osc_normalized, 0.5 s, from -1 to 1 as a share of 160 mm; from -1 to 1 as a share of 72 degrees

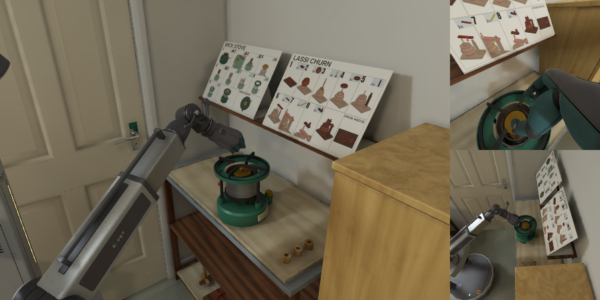R 652 398 341, 40 53 -75, 74 -67 -7, 28, tips 15 15 122, 15 80 123, 6 36 87, -9 32 79, -18 32 70. Base. Camera 268 -630 845, 29 86 -43, 94 -33 -3

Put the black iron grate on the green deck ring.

done
